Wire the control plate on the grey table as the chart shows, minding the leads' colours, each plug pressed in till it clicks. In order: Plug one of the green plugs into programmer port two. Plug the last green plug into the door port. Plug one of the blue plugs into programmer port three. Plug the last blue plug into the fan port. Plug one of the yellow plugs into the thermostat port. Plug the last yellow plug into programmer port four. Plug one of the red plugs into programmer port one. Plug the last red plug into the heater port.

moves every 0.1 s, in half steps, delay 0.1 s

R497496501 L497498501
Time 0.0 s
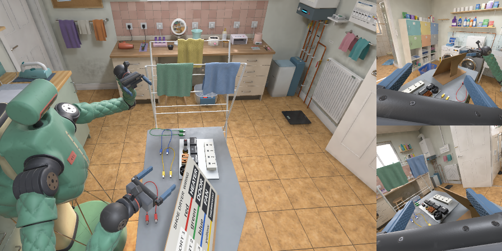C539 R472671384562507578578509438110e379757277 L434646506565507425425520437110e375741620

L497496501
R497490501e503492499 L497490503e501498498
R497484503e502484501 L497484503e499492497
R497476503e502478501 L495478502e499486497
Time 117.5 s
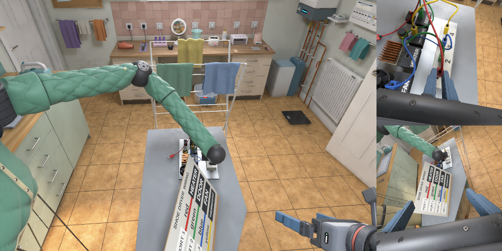C539 R560621318468564570594531515110e479636217 L526725459498577563600500503012e437611481

hold
hold
hold
L499498502
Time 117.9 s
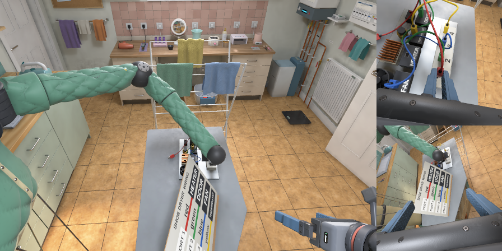C539 R560621318468564570594531515110e478636217 L526725459498577563600500503012e437611480

hold
hold
hold
hold
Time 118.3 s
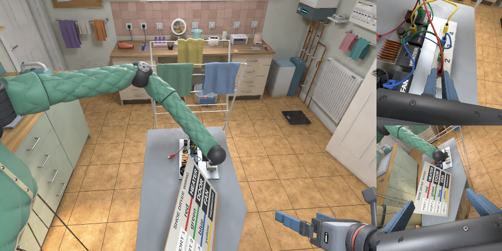C539 R560621318468564570594531515110e479636217 L527725459498577563600500503012e437611480

L497506501
L497512503500502500500
L496516500
L497514501
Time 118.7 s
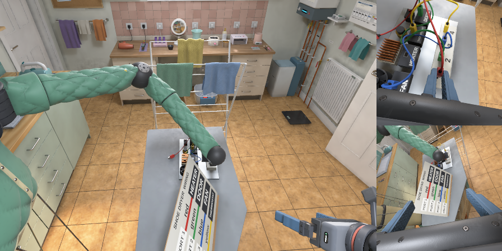C539 R560621318468564570594531515110e479636217 L527727459498577563600500503012e437612480

L497512501
L497508501
L497508501e515516478
L497512501e515516478
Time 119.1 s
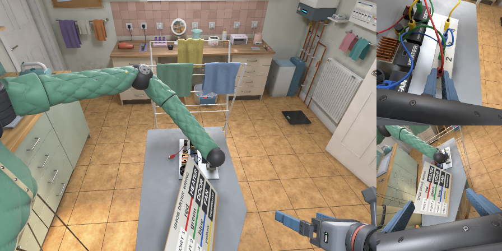C539 R560621318468564570594531515110e479636217 L527730459498577564600500503012e437614479

L497514501
hold
hold
hold
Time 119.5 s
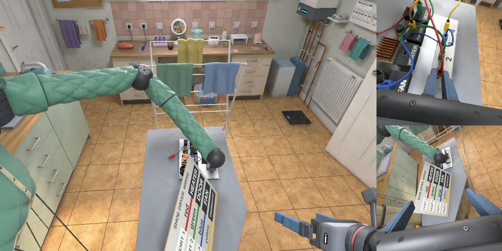C539 R560621318468564570594531515110e479636217 L527730459498576565600500503012e439614478

L497504501
L497496501
L497494503
L496494505
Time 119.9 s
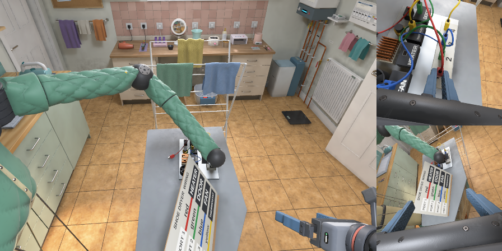C539 R561622318468564570594531515110e479636218 L527730459498577564600500503012e438613478

L494498504
L495502502
L496506500
L496510500
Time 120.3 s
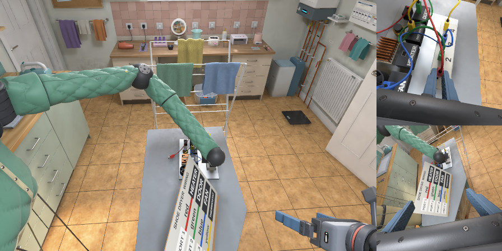C539 R560621318468564570594531515110e478636217 L527730460499577563600500502012e437613479

hold
hold
hold
L495502502
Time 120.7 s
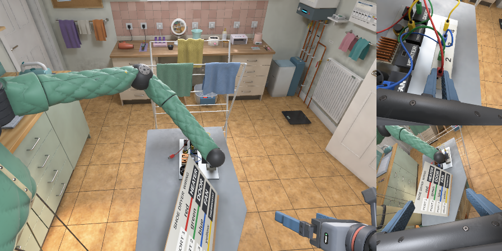C539 R560621318468564570594531515110e479636217 L527730460499577564600499503012e438613479

L496496500
L494494498
L496494494
L498498495
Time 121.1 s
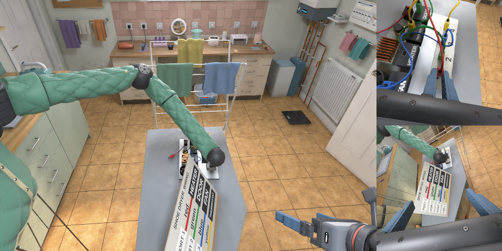C539 R561622318468564570594531515110e479636217 L527730459498577563600500502012e437613479

L497502497
L496506499
L498506499
L497506501
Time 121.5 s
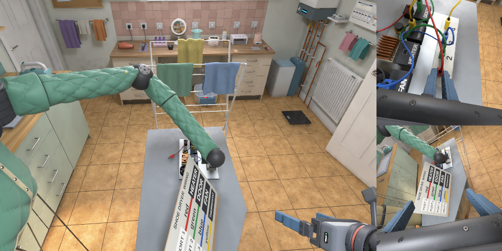C539 R560621318468564570594531515110e478636217 L526730459498577563600500503012e438614479

hold
L497502501
hold
hold
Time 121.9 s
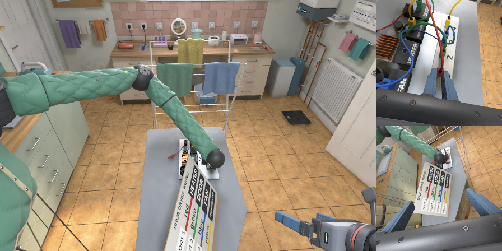C539 R560621318468564570594531515110e478636217 L526731459498577563600500503012e438614479

L497504501
L497508501
L497510501
L497514501
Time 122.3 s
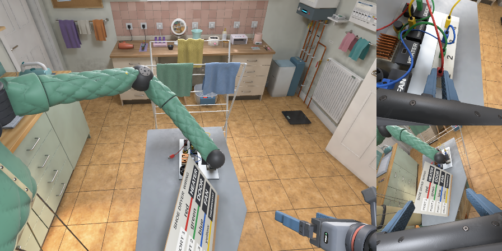C539 R560621318468564570594531515110e478636217 L526732459498577564600500503012e438615478

L497516501
L497516501
hold
hold
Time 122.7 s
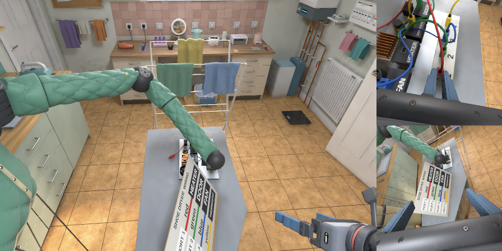C539 R560621318468564570594531515110e479636217 L526733459498577564600500503012e439616477

hold
L497504503
L497500503498500499514
hold
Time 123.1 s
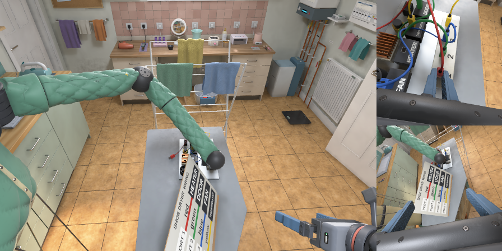C539 R560621318468564570594531515110e479636217 L526733459498577564600500503012e438616478

L497498501
hold
L496494499
L496476483
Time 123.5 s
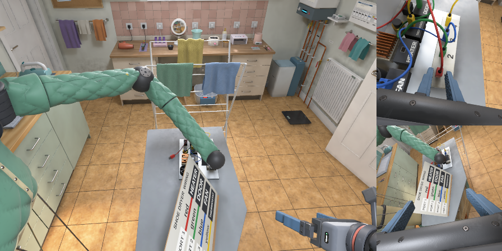C539 R561621318468564570594531515110e479636217 L527733459498577563600500503026e438616478

L496454466497500501500e521486480
L499434448489500500500
L501422442481500499500
L499426452464500499500
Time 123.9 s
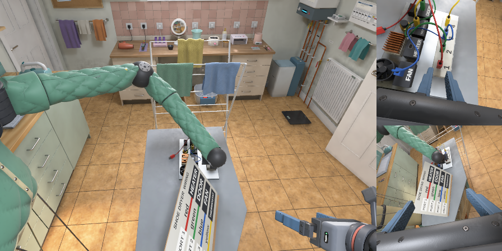C539 R560621318468564570594531515110e478635217 L527723450498581559600500503026e438610479

L498434467449500500500
L498434478441498499500
L498426482442498499500
L499408487461500500500e475480525
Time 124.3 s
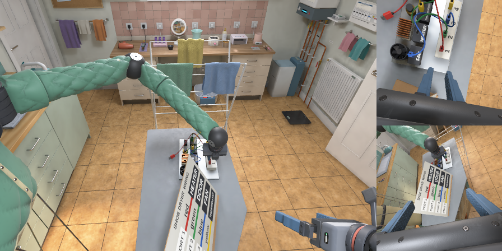C539 R560621318468564570594531515110e478636217 L527708442499596526600500503026e429605490

L499394485483500500500
L502394484
L497418486
L499454491
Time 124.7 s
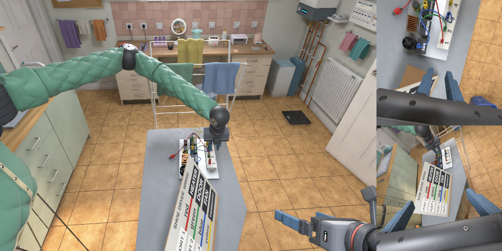C539 R560621318468564570594531515110e478636217 L527687440500599514600500503026e422597496

L499482497
hold
hold
hold
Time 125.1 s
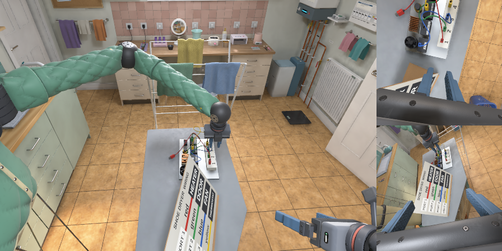C539 R560621318468564570594531515110e479636217 L527684439499599514600500503026e422595496

L496496500
hold
L494494498
hold
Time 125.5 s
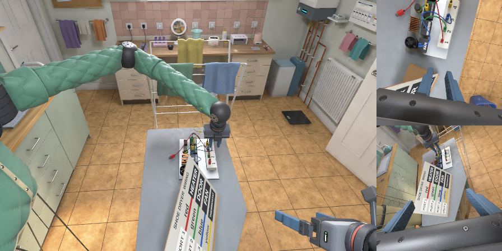C539 R560621318468564570594531515110e478636217 L527683439499599514600500503026e422595496

hold
hold
L486496520494500500500
L472494539485500501500
L462494548470500499500
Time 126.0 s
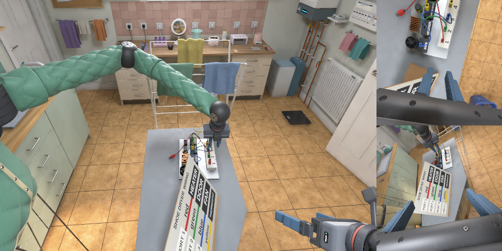C539 R560621318468564570594531515110e479636217 L526683440499599513600501503026e420595498

L461494545456502498500
L465496540446498496500
L473496530443494493500e438544532
L480496524443490491500e445542526
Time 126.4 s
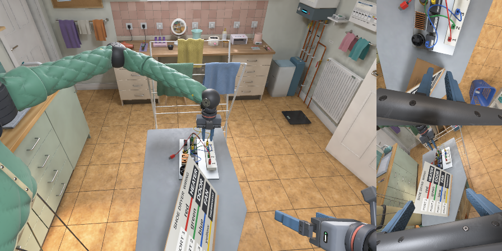C539 R560621318468564570594531514110e478636217 L518682449500599483600500503026e403601508

L482494519445486487500
L485494518446480485500
L486490520448476484500
L485492522453472484500
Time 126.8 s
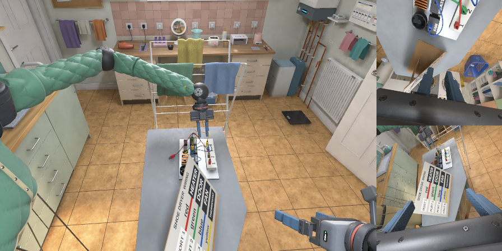C539 R560621319468564570594531515110e479636217 L515682454513583446599494514026e386609516

L484492524453466482500
L487494523460462482500
L489496528463458484500
L492496527467456485500
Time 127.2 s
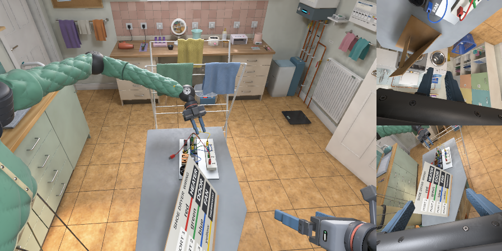C539 R560621319468564570594531515110e479636217 L512681460538558428591491540026e369616520

L490500531470450488500
L488502530475448493500
L488502532479446494500
L488506532483444500500
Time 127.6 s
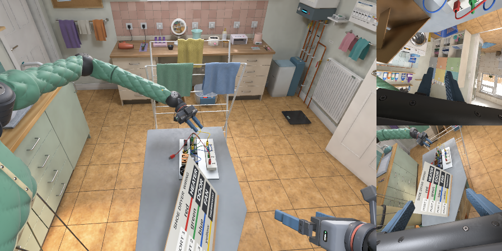C539 R560621319468564570594531515110e479636217 L510681467566539436570496571026e354619522

L488508532488446504500
L490506526492454505500
L492506521493462508500
L491506518495468509500
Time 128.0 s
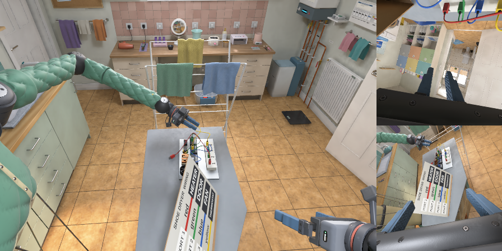C539 R560621318468564570594531514110e479636217 L508683474586535463538505592026e345617523

L490506520496466511500e523470502
L488510519497466514500e523480500
L486512520497464518500e528480500
L483514521498462523500
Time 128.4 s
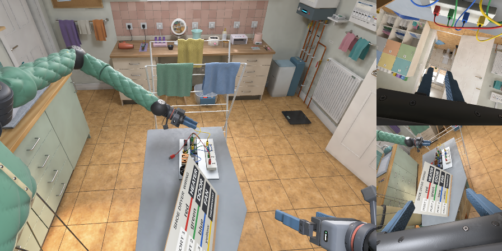C539 R560621319468564570594531515110e479635218 L506686479589542484512511599026e346610524

L482518523497458529500
L481522523496456537500
L479522522494458543500
L476522517494462545500
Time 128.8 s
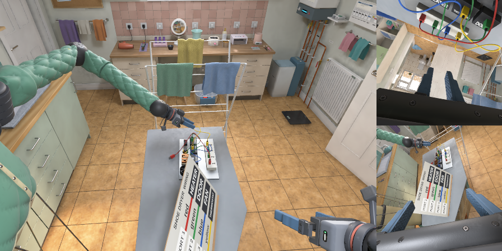C539 R560621319468564570594531515110e479635217 L503690485580559509480513597026e351606524

L475522514491466546500
L476520512488470547500e571486489
L477522510487474551500
L478520507484478552500
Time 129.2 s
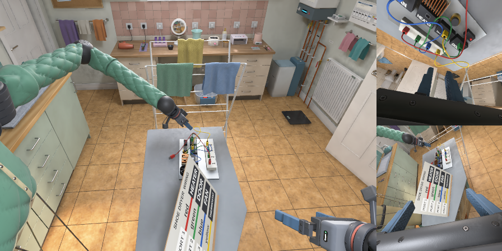C539 R560621319468564570594531515110e479636218 L498696489551583521452508587026e360603523

L477518504480482552500
L478518502476486551500
L479516498474488550500
L478516496471490549500
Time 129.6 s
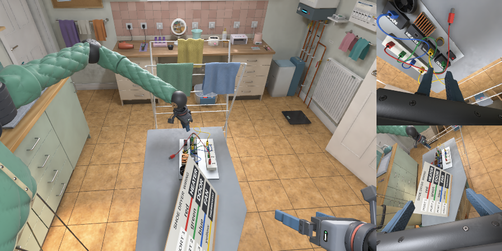C539 R560621319468564570594531515110e479636218 L493701490513598512439499579026e371601521

L479516494467494547500e579516473
L479518494465496547500
L481516493462498543500
L478526491462500539500
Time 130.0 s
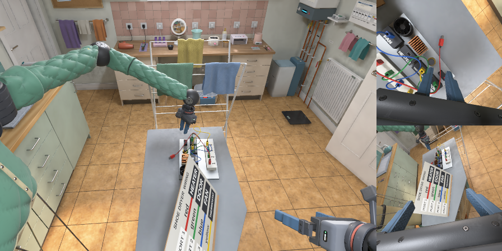C539 R560621319468564570594531515110e479636217 L488706490477597488436495577026e383604517

L476536491461500534500
L476542489472500522500
L479542488488500510500
L487526491
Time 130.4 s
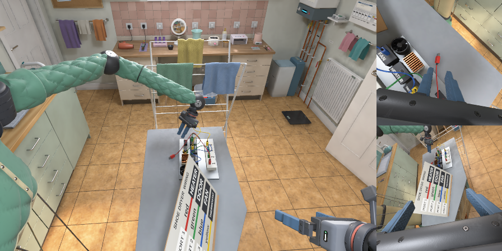C539 R560621319468564570594531515110e479636217 L484714488456582463437501577026e392613513

L493508495
hold
hold
hold
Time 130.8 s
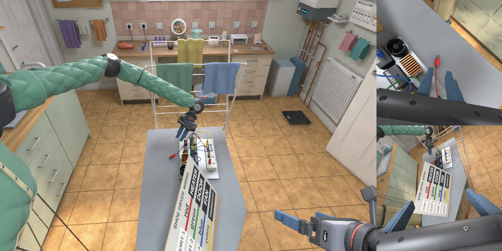C539 R560621318468564570594531515110e478636217 L482718487454581462437501578026e392615512

hold
hold
L500496496
L500496496
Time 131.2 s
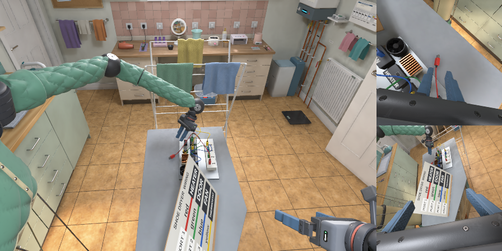C539 R560621319468564570594531515110e479636217 L482718487454581462437501578026e393615512

hold
hold
L487518491494500498500e522518487
L475540482484498496500
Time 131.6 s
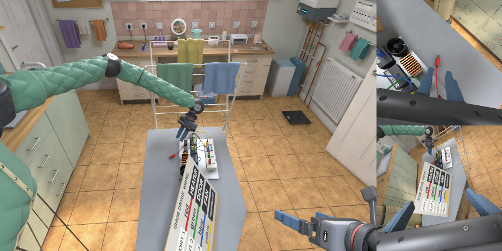C539 R560621318468564570594531515110e479636217 L483718487455581462437501578026e393615512

L469554475470496495500
L468558473460496493500
L468558473461498491500
L474550477471498491500
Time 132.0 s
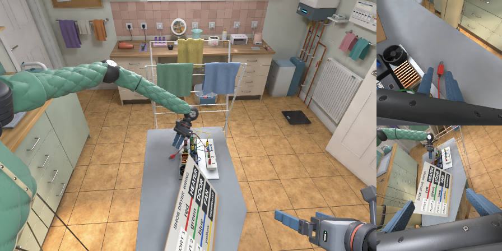C539 R560621319468564570594531515110e479636217 L476731482459571443436522574026e389623512

L483536483484498496500e518536481
L491522490
L497514492
L496514494
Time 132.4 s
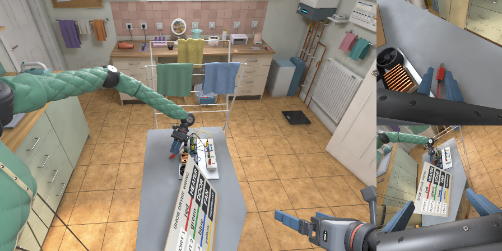C539 R560621318468564570594531515110e479636217 L473739479461566436436531570026e388630510

L496514494
L496512494501500498474
hold
hold
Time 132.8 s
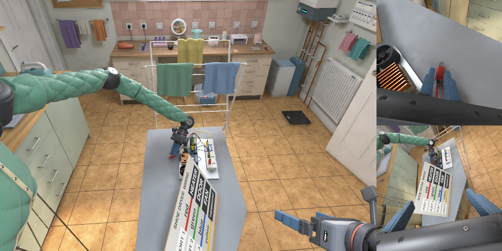C539 R560621319468564570594531515110e479636217 L473742478461566436436531570013e389632509

hold
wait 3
L499472497
L500446496501504496500
L502428494501516485500
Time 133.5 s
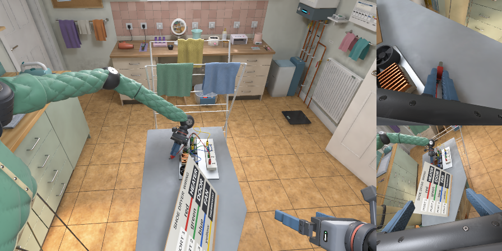C539 R560621319468564570594531515110e479636217 L473741478461566436436531570012e388631510

L503426493500528472500e498466510
L507432492497536464500e495466509
L509440493495538462500
L510446491495540462500
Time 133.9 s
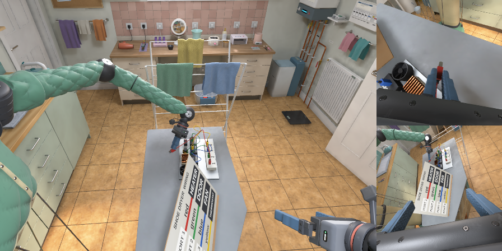C539 R560621318468564570594531515110e478635217 L474726477463573443457541580012e383622515

L510448491494540461500
L512448490494540461500
L512446490494540461500
L514450486493542463500e502490501
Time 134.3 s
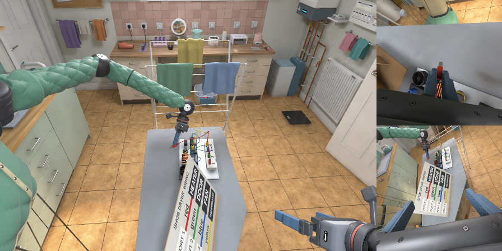C539 R560621319468564570594531515110e479636217 L477715476470581450497552586012e377618517

L514452486493542463500e506488500
L516456487493540463500
L518460488493540463500
L518466488491540462500
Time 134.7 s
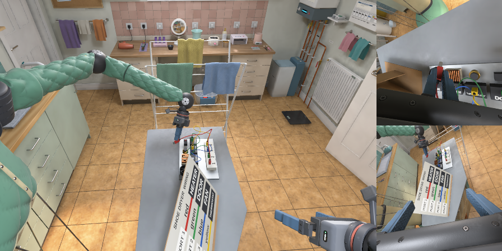C539 R560621318468564570594531515110e479636217 L481705473479586454538551577012e373614519

L518470488489538462500
L515474489487538461500
L516476487488540459500
L516480487485538460500e508508497
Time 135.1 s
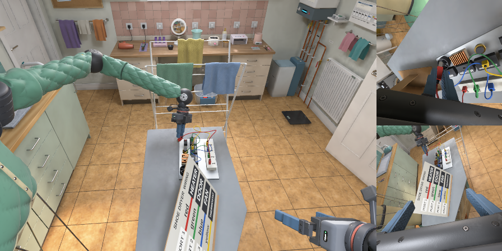C539 R560621319468564570594531515110e479636217 L485699471490587452572540557012e370614520

L513484488483538461500
L514484491480538462500
L515488489478538464500
L518494488477538465500
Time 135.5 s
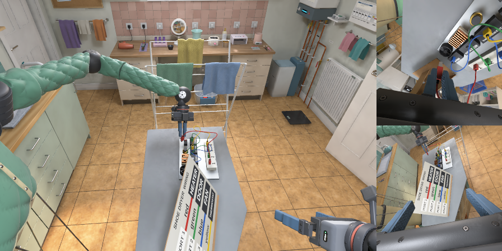C539 R560621318468564570594531515110e479635217 L488696469500582443594520528012e367615521

L521506489478536468500
L531546497486522480500
L538588502495508492500e569558466
L528608504e569556465
